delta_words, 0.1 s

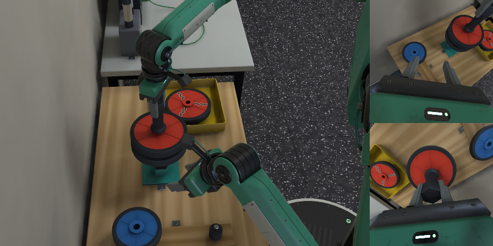R -72 841 850, 0 100 0, -38 0 -93, 35. L -4 827 603, -52 75 40, 61 0 79, 58. Camera 1125, 0 73 69, 100 0 0

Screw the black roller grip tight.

R left 1 away 1 tipaway 1 cw 29 close 10 L right 0
